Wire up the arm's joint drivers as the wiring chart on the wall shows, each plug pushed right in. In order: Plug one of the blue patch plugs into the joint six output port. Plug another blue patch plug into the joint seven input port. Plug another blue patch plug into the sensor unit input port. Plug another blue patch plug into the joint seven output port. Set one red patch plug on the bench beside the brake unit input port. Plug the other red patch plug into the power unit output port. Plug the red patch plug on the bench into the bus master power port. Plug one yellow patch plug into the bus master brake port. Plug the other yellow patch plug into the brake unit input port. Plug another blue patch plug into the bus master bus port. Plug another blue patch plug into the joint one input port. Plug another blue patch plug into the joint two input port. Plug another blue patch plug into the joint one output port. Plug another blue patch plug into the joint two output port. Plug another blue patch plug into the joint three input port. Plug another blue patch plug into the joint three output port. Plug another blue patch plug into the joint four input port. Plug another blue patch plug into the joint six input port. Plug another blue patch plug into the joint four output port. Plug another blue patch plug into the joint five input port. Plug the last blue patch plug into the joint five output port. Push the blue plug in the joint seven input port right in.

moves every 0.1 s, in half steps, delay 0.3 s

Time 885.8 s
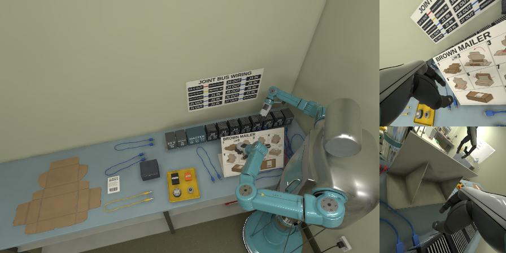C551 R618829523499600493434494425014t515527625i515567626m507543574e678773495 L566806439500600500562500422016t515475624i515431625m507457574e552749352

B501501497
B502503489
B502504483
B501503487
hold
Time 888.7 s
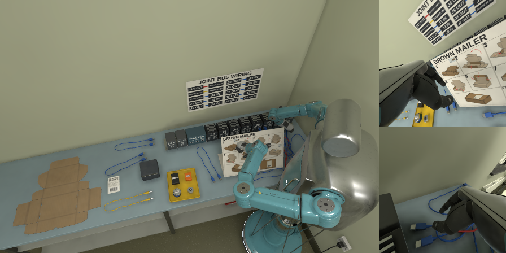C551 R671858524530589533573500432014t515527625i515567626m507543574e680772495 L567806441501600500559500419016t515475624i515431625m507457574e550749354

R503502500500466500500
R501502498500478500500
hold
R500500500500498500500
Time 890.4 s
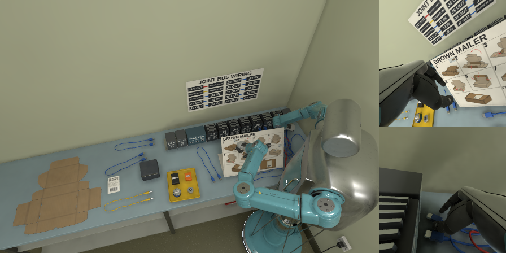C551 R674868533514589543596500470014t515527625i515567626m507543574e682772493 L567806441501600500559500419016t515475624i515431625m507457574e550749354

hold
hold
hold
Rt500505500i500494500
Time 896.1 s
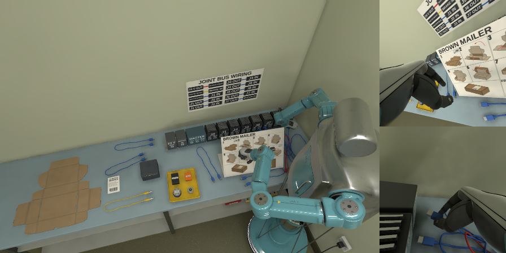C551 R673856529512591539595500470003t516533624i516559625m507545563e684759506 L570806430500600500571500429016t515475624i515431625m507457574e566749342

R392494473489500505500
R389498473489500505500
R389498473490500503500e426538484
R388496472490500503500e412522489
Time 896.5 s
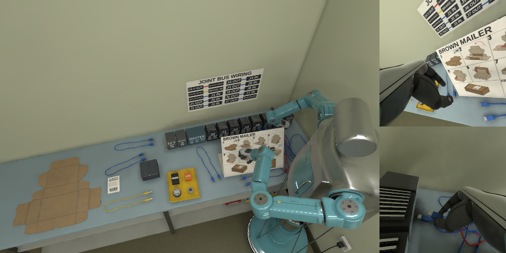C551 R655852524510594533595500470003t516533624i516559625m507545563e679762506 L570806430500600500571500429016t515475624i515431625m507457574e567749342

R389496473490500503500e406510490
R395496475490502503500e408506484
R405494479492508504500e416504480
R426492487495518504500
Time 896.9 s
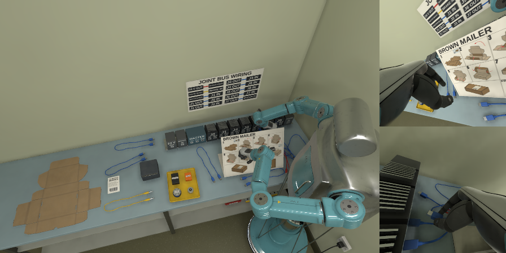C551 R631851518508596526595500470003t516533624i516559625m507545563e663770503 L570806430500600500571500429016t515475624i515431625m507457574e566749342

R451490493496528502500
R479486502499542502500
R499482509502552501500
R512480514502558501500
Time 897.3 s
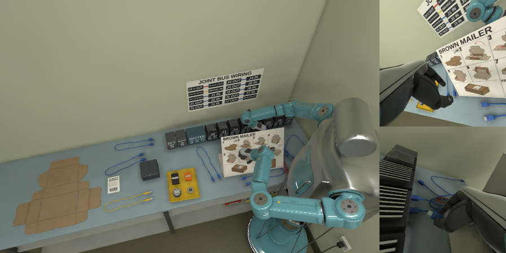C551 R613850514509598520592500461003t516533624i516559625m507545563e645771498 L570806430500600500571500429016t515475624i515431625m507457574e567749342

R517480514501560498500
R518480515500562497500
R518480515501562498500
R518482515501560498500
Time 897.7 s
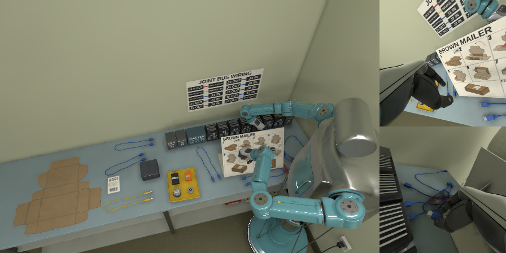C551 R613846515515598516570501429003t515534624i516559625m507545563e643770498 L570806430500600500571500429016t515475624i515431625m507457574e567749342

R518482515500560497500
R517480517500560497500
R519480518500560497500
R520480517500560497500
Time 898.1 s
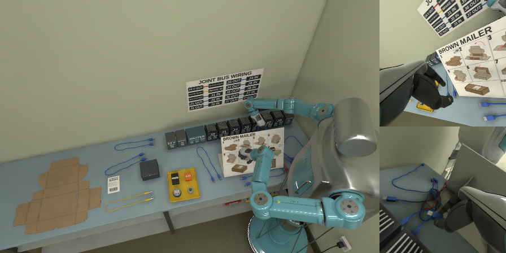C551 R617842518522597508531500405003t515534624i516559625m507545563e647768501 L570806430501600500571500429016t515475624i515431625m507457574e567749342

R520480517500562497500
R519480518500562497500
R518480515498560499500e561480514
R518480515498560499500
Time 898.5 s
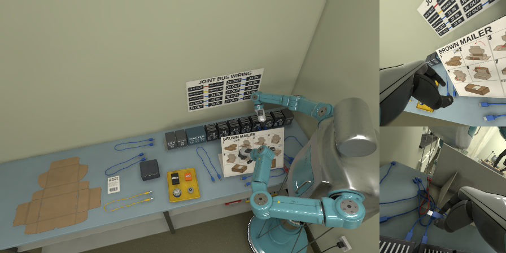C551 R621837522526597497486500401003t515534624i516559625m507545563e654766504 L570806430501600500571500429016t515475624i515431625m507457574e567749342

R520480517498560499500
R522480518498560499500
R523480516498560499500e576478500
R521480515498562499500e579480492
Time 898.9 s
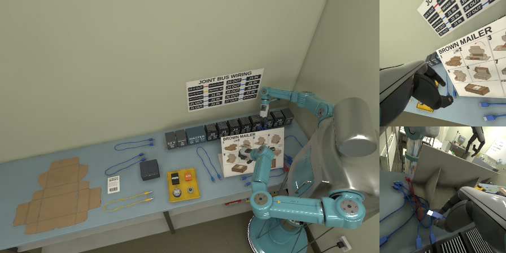C551 R625833525523596485444500417003t515533624i516559625m507545563e667763507 L570806430501600500571500429016t515475624i515431625m507457574e567749342

R521480515498562499500
R523482516497560500500
R524482515496560499500
R524482515496560499500
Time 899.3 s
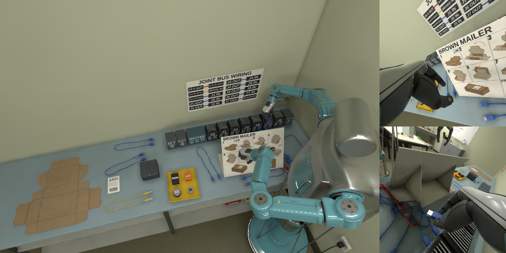C551 R629829528515596475413500450003t516533624i516559625m507545563e683758507 L570806430501600500571500429016t515475624i515431625m507457574e567749342

R524480515497560500500
R524480515497560500500
R522480513497562500500e560518447
R501500498500500500500 B500500500
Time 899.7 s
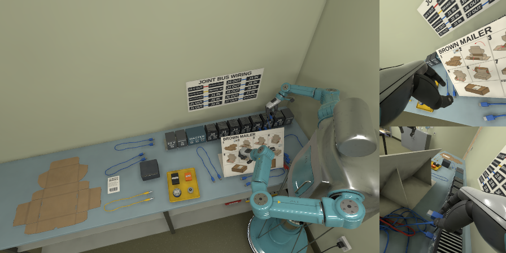C551 R633825531502595468400500493003t516533624i516559625m507545563e698755502 L570806430501600500571500429016t515475624i515431625m507457574e566749342

hold
hold
R502500501
hold
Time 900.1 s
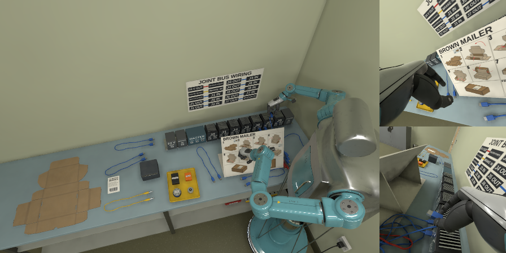C551 R634823531497595468400500509003t516533624i516559625m507545563e705755498 L569806430501600500571500429016t515475624i515431625m507457574e566749342

hold
hold
hold
hold
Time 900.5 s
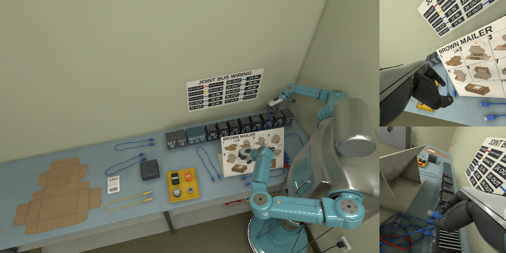C551 R634823532497595468400500509003t516533624i516559625m507545563e705755498 L569806430501600500571500429016t515475624i515431625m507457574e567749342

hold
hold
hold
hold
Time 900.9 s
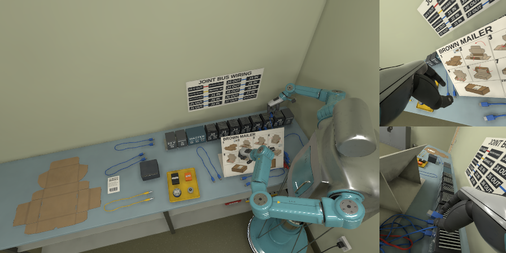C551 R634823532497595468400500509003t516533624i516559625m507545563e705755498 L569806430501600500571500429016t515475624i515431625m507457574e567749342

hold
R503500500
hold
hold
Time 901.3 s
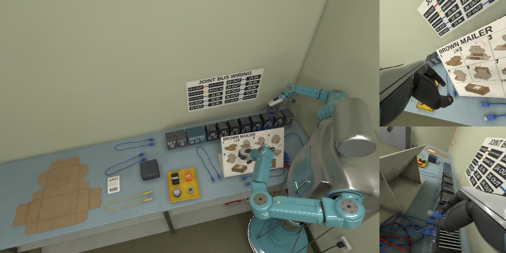C551 R634823532497595468400500509003t516533624i516559625m507545563e705755498 L569806430501600500571500429016t515475624i515431625m507457574e567749342

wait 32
Rt501518494
hold
hold
hold
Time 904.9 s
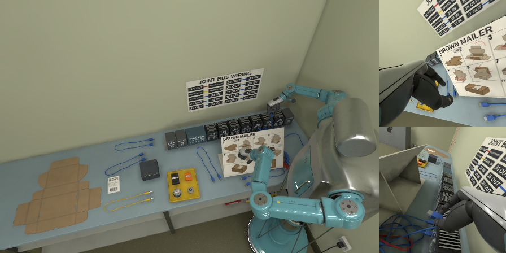C551 R634823532497595468400500509003t516533624i516559625m507545563e705755498 L569806430501600500571500429016t515475624i515431625m507457574e567749342

hold
hold
hold
hold
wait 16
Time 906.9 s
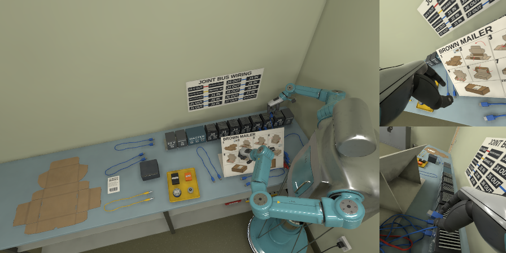C551 R634823532497595468400500509003t516533624i516559625m507545563e705755498 L569806430501600500571500429016t515475624i515431625m507457574e567749342

hold
hold
hold
hold
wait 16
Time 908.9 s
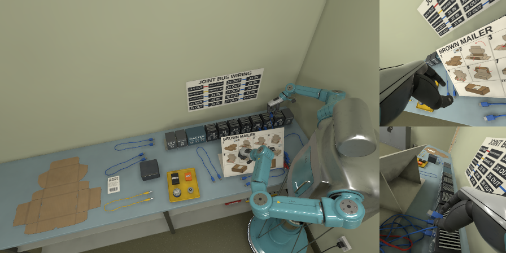C551 R634823532497595468400500509003t516533624i516559625m507545563e705755498 L569806430501600500571500429016t515475624i515431625m507457574e567749342

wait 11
Rt500518494
hold
hold
hold
hold
hold
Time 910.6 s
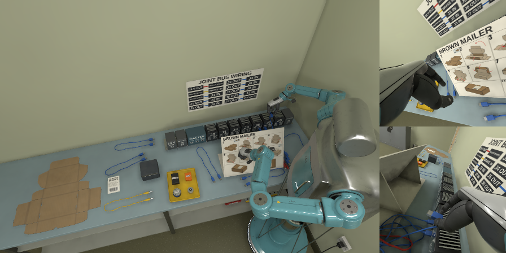C551 R634823532497595468400500509003t515534624i516559625m507545563e705755498 L569806430501600500571500429016t515475624i515431625m507457574e567749342

hold
hold
hold
hold
hold
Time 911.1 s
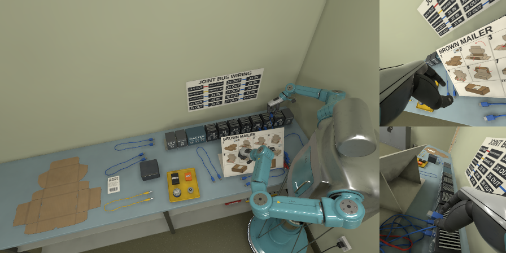C551 R634823532497595468400500509003t514534624i516559625m507545563e705755498 L569806430501600500571500429016t515475624i515431625m507457574e567749342

hold
hold
Rt503518494
hold
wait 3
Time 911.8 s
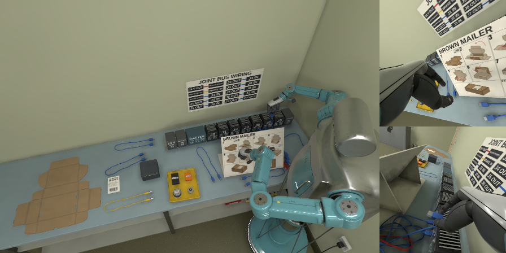C551 R634823532497595468400500509003t514534624i516559625m507545563e705755498 L569806430501600500571500429016t515475624i515431625m507457574e567749342

hold
hold
hold
hold
hold
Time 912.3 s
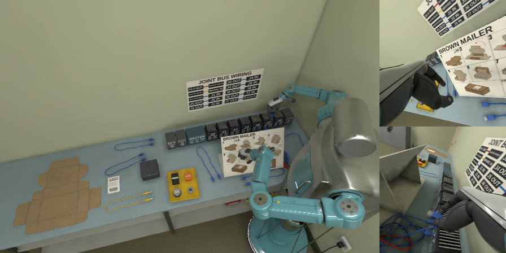C551 R634823532497595468400500509003t515534624i516559625m507545563e705755498 L569806430501600500571500429016t515475624i515431625m507457574e567749342

hold
hold
hold
hold
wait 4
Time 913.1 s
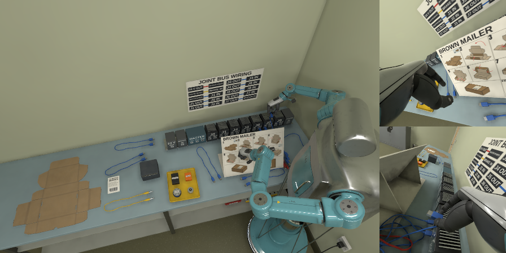C551 R634823532497595468400500509003t515534624i516559625m507545563e705755498 L569806430501600500571500429016t515475624i515431625m507457574e567749342

hold
hold
hold
hold
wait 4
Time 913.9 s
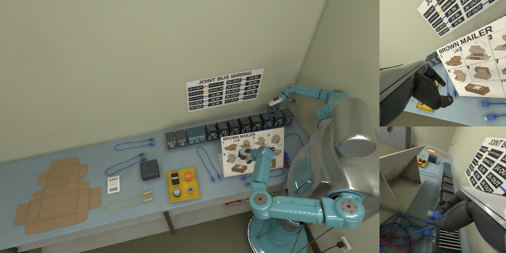C551 R634823532497595468400500509003t515534624i516559625m507545563e705755498 L569806430501600500571500429016t515475624i515431625m507457574e567749342

hold
hold
hold
hold
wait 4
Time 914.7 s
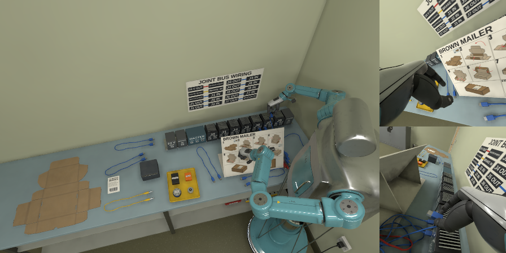C551 R634823532497595468400500509003t515534624i516559625m507545563e705755498 L569806430501600500571500429016t515475624i515431625m507457574e567749342

hold
hold
hold
hold
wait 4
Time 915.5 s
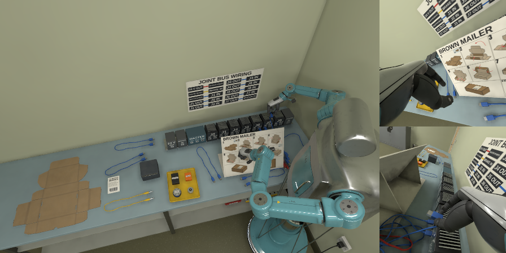C551 R634823532497595468400500509003t515534624i516559625m507545563e705755498 L569806430501600500571500429016t515475624i515431625m507457574e567749342

hold
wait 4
Rt504518494i503484494
hold
hold
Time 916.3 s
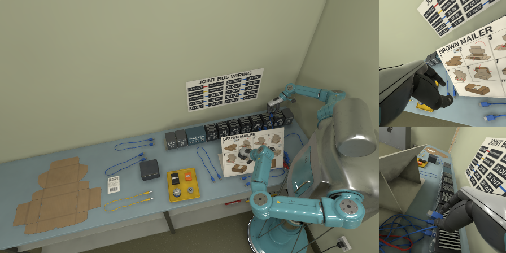C551 R634823532497595468400500509003t515534624i516559625m507545563e705755498 L569806430501600500571500429016t515475624i515431625m507457574e567749342

hold
hold
hold
hold
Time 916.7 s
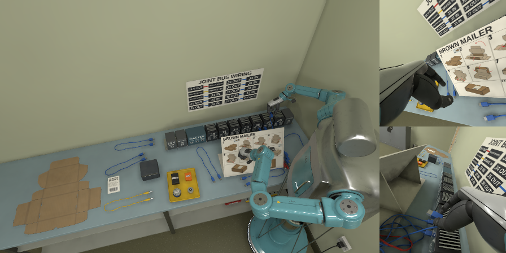C551 R634823532497595468400500509003t517534624i516559625m507545563e705755498 L569806430501600500571500429016t515475624i515431625m507457574e567749342

hold
hold
Rt501518494
hold
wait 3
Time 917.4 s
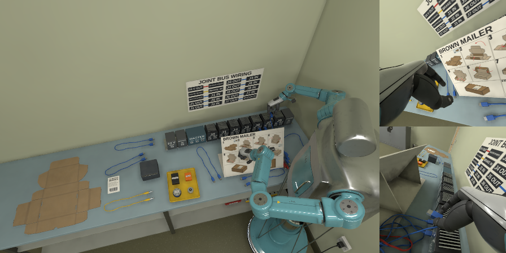C551 R634823532497595468400500509003t517534624i516559625m507545563e705755498 L569806430501600500571500429016t515475624i515431625m507457574e567749342

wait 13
R504500498500492500500
R504500498500484500500
R502502497500472500500
R502502497500460500500
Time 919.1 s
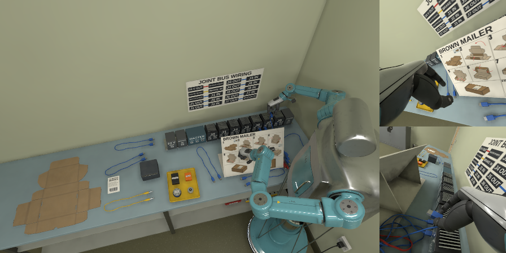C551 R634823532497595468400500509003t517534624i516559625m507545563e705755498 L569806430501600500571500429016t515475624i515431625m507457574e567749342

R505502493500448500500
R506500492500440500500
R506500492500438500500
R507500493500438500500t500517494i502483494
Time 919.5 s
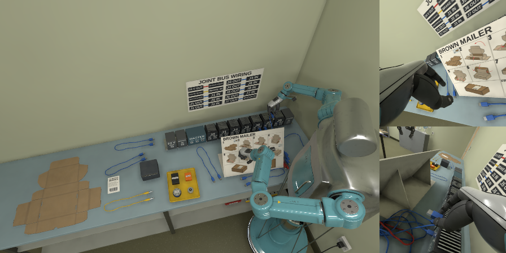C551 R636823531505595468401500485003t517534624i516559625m507545563e700755501 L569806430500600500571500429016t515475624i515431625m507457574e567749342

R507500493501440498500 L500500500
R509502491501440498500
R507502490500438500500
R507500490500438500500
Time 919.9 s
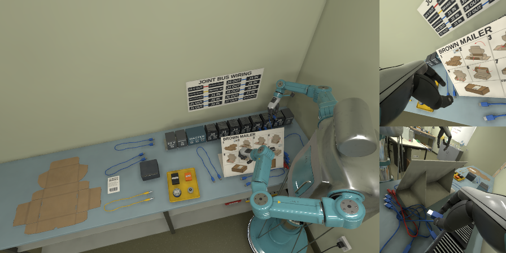C551 R638823529518595473418500442003t516534624i516559626m507545563e689754507 L570806430500600500571500429016t515475624i515431625m507457574e567749342

R507500490498438499500
R510502490500440497500
R510502490501440498500
R514504490500438500500
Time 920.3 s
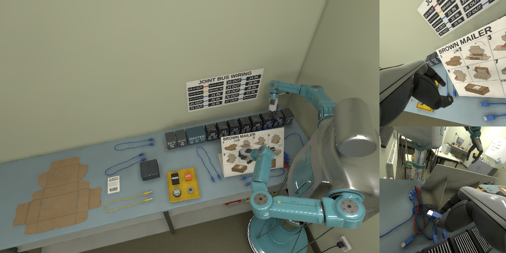C551 R640824528528595485453500412003t515534624i516559626m507545563e679755510 L570806430500600500571500429016t515475624i515431625m507457574e567749342

R527508490500438497500
R540514489501440496500
R556520490500440493500
R570528491501440491500e525472506
